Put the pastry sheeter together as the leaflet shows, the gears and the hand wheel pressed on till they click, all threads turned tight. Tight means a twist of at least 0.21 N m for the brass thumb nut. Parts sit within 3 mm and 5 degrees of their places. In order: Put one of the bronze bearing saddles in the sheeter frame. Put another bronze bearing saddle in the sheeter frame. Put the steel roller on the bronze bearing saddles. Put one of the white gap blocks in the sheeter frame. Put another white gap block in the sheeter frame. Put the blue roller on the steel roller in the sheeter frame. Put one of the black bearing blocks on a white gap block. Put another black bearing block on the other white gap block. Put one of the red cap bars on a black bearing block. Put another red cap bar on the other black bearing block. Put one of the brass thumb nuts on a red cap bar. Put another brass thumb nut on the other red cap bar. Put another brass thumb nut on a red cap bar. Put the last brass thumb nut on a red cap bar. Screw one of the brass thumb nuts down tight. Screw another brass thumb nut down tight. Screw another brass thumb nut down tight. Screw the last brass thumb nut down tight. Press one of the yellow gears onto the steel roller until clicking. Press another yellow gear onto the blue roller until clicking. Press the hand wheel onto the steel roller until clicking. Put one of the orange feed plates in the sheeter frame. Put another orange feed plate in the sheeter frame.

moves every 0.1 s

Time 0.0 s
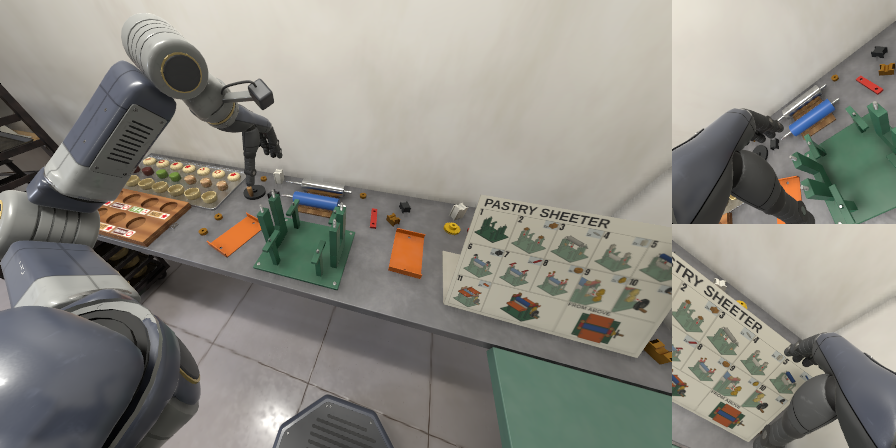C545 R645567299500600500529500596096t515488623i521606624m504606625r487607622l472604602e625562214 L460566359500600500472500404096t515512623i521394624m504394625r487393622l472396602e394559305 E516545

R499499499 L499500499
E490502
E469505
L499499499 E446509
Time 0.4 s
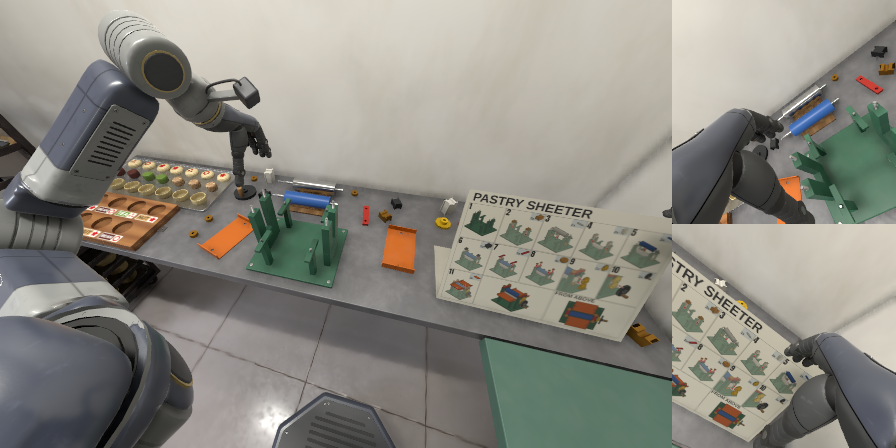C545 R642567306500600500525500597096t515488623i521606624m504606625r487607622l472604602e626562219 L454565357500600500476500403096t515512623i521394624m504394625r487393622l472396602e391559301 E514546

E437511
E450509
hold
hold
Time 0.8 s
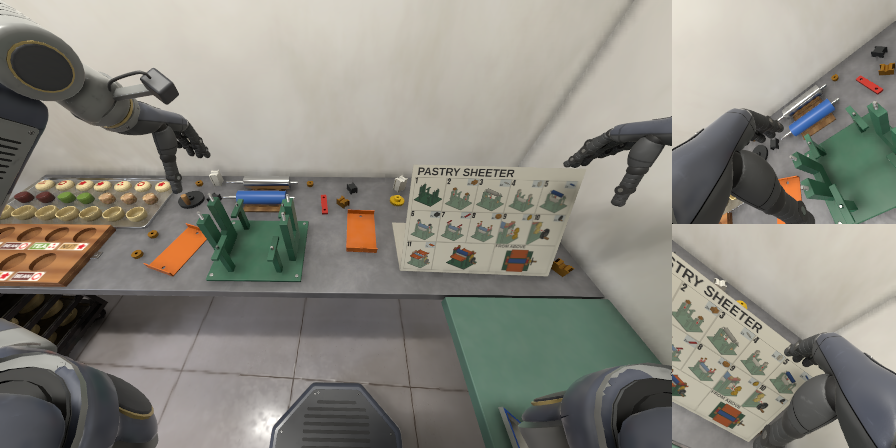C548 R621566337500600500502500600096t515488623i521606624m504606625r487607622l472604602e625561249 L426565344500600500498500400096t515512623i521394624m504394625r487393622l472396602e377558275 E501548

hold
hold
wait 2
R491502496500499500500 L510502501t500499500i500501500m500502500r500502500l500501501
R481504492500498500500 L522504505t500490501i500510501m500510500r500510500l500507504
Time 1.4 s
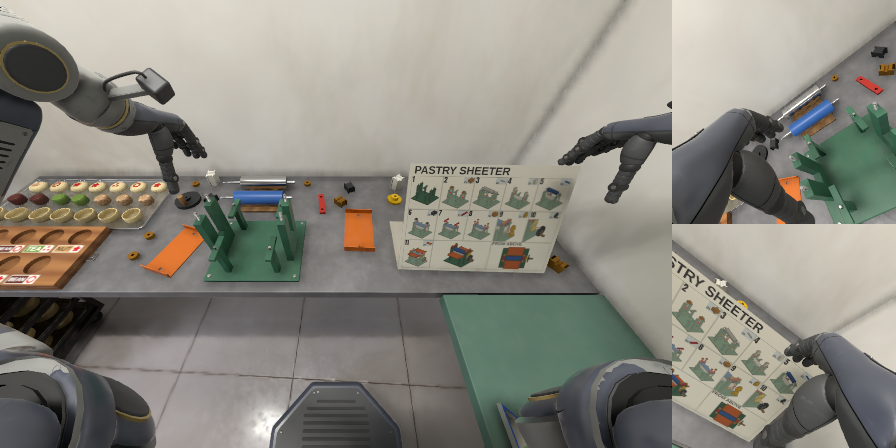C548 R619566338500600500501500600096t515488623i521606624m504606625r487607622l472604602e625561250 L427565344500600500499500400096t515512623i521395624m504394625r488393622l472396602e377558275 E500548

R472505489500497500500 L534505508t500489501i500513501m500512500r500512500l500508504
R465507487500496500500 L543507510500501501500t500485501i500514501m500512500r500512500l500508504e517490528
R457509484500495500500e500507494 L551509512t500487500i500512500m500512500r500512500l501509504e523488533
R451510481500495500500e500507495 L557510514501500501500t500487500i500512500m500512500r500512500l501507503e531487538
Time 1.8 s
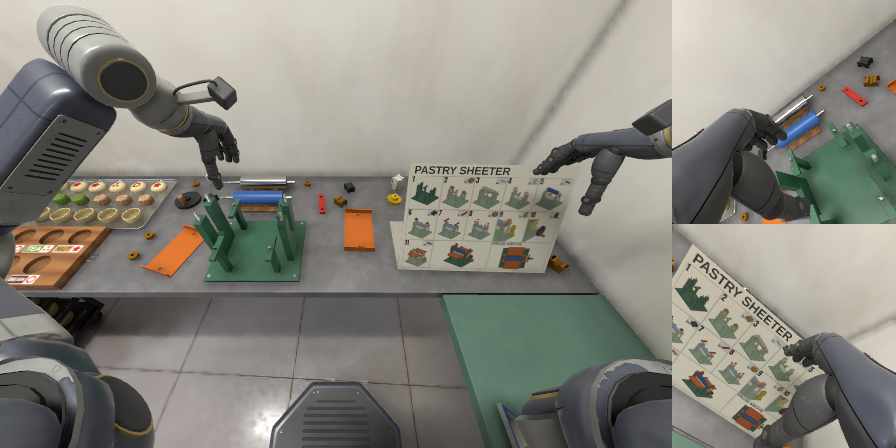C548 R604570332500600500495500600096t515488623i521606624m504606625r487607622l472604602e625565247 L445568349499600499498499400071t515496624i521411626m504409625r488408622l472405607e385554287 E500548

R449510481500495500500e500506499 L561510515501500501500t500488500i500511500m500512500r500512500l501510502e537489540
R451510482500495501500e499505502 L562510515t500499500i500501500m500504500r500506500l500508501e543491539
R456509484500495501500e499503505 L563511515t501484498i500507499m500503499r500505500l500508500e547491536
R463507486500496500500e500501505 L563511515500501501500t500499500i500504500m500503500r500503500l499501500
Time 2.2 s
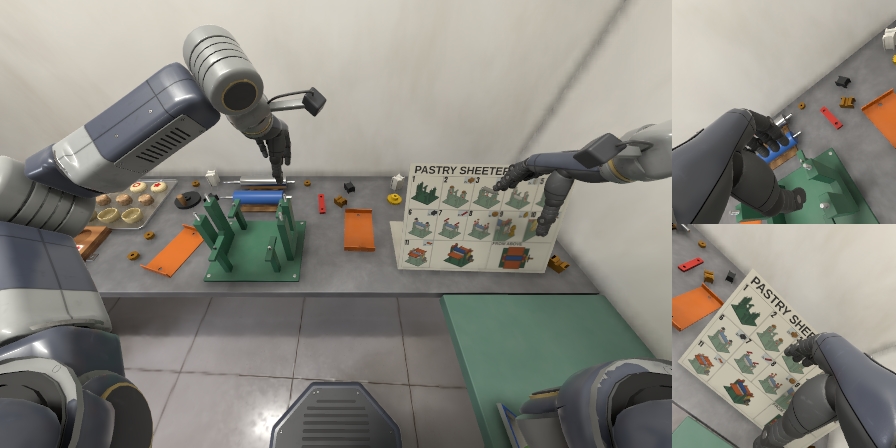C548 R583574325500600500487500599096t515488623i521606624m504606625r487607622l472604602e625567247 L472573356498600500499500400053t515487624i521419625m504418625r488419622l473417610e403549304 E500548

R471506489500497500500 L562510515t500497500m500505500r500504500l500504500
R479504491499497501500 L562510514t499502500
R488502495 L561511514501500501500t501479496i500510498m500504499
L558511514t500499500i500500499m500501500e556499513
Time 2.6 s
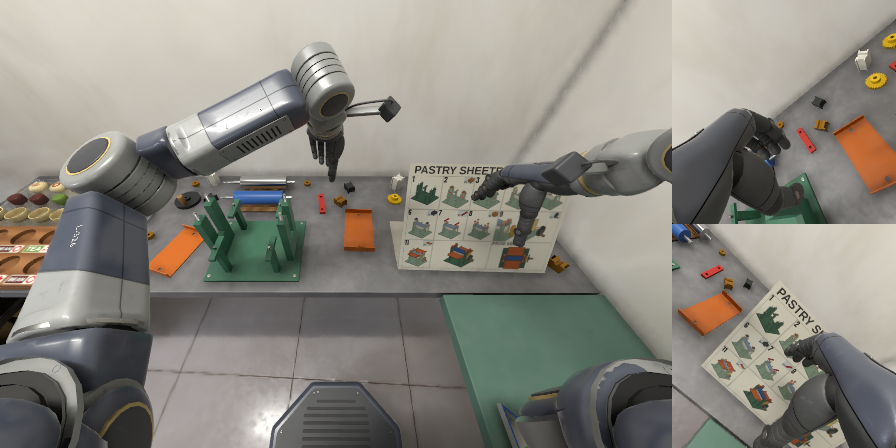C548 R573576322500600500484500599096t515488623i521606624m504606625r487607622l472604602e624567249 L500578363496600499498499400040t515479624i521425625m504423625r488423622l473421609e428548314 E500548

L551509512501501500500t500503501i500498500e549498507
L543507510501501500500
L532505508
L522504506
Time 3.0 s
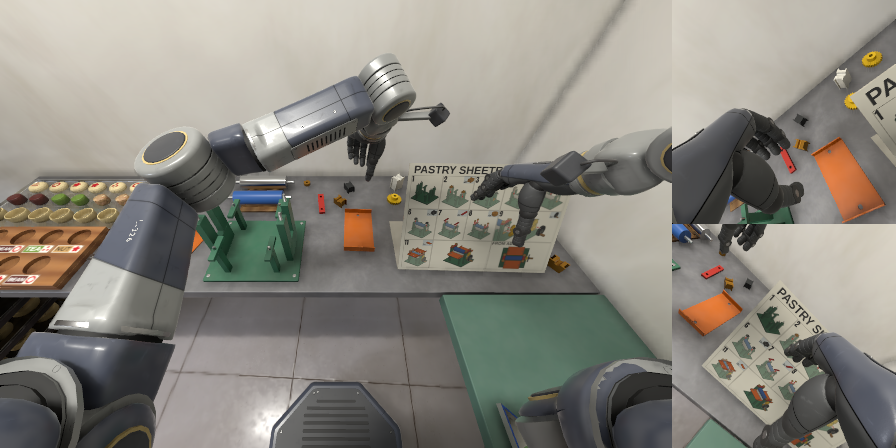C548 R573576322500600500484500599096t515488623i521606624m504606625r487607622l472604602e624567249 L519581367495600500497500400043t515482625i521424625m504423625r488423622l473421609e447547316 E500548

L511502502
L503500500
hold
hold
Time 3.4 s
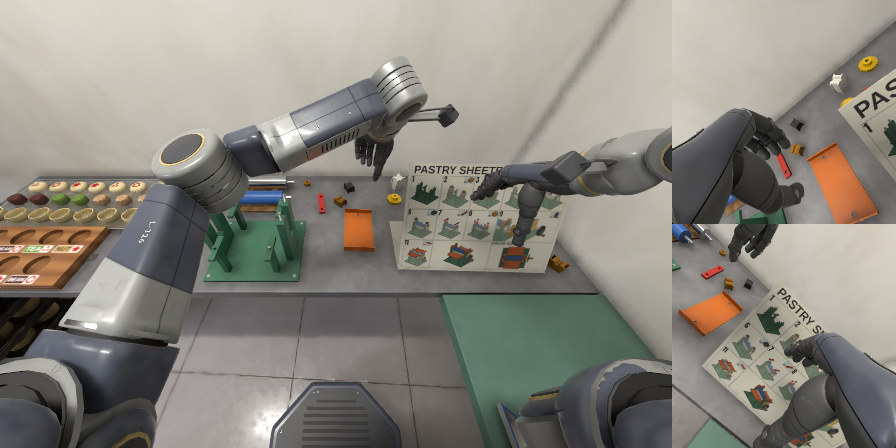C548 R573576322500600499484500599096t515488623i521606624m504606625r487607622l472604602e624567249 L523582368495600500497500400043t515482625i521424625m504423625r488423622l473421609e451548316 E500548

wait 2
R499498498 L498499498
R498498498
L498499498
hold
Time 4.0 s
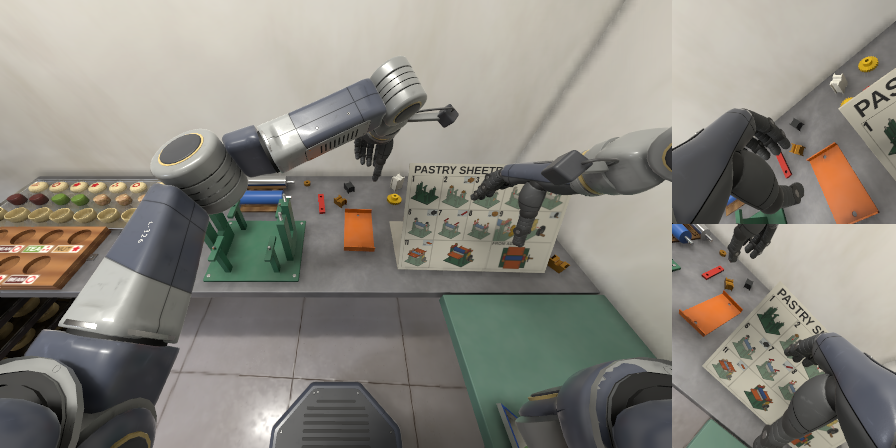C548 R573576322500600500484500599096t515488623i521606624m504606625r487607622l472604602e624567250 L522582368495600500497500400043t515482625i521424625m504423625r488423622l473421609e451548316 E500548

hold
hold
R499495498e500496500 L499495499e501495500
R499489498e500489500 L498489499e501488500
R499482499e500483500 L498482498e501483500
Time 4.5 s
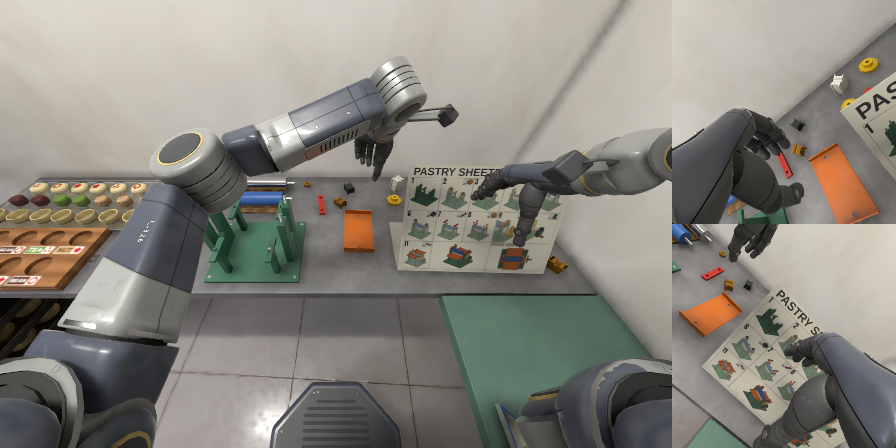C548 R573576321500600499484500599096t515488623i521606624m504606625r487607622l472604602e624566249 L522582368495600500497500400043t515482625i521424625m504423625r488423622l473421609e450547316 E500548

R499477499e500479502 L499477498e502480500
R498473499e500476503 L499473499e503478500
R498475499e500477502 L499475499e502478500
R499478499e500479500 L499478499e502478500
